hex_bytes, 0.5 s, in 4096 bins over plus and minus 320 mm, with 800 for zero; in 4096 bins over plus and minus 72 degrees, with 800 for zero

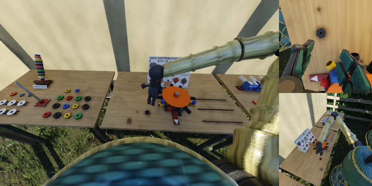R 96 526 410, 2 100 0, 44 -1 90, 58. Base. Head -4 48. Camera 1494, 0 74 67, 100 0 0

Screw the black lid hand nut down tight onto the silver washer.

87678AA447FF80D73D7C68008007FF800800
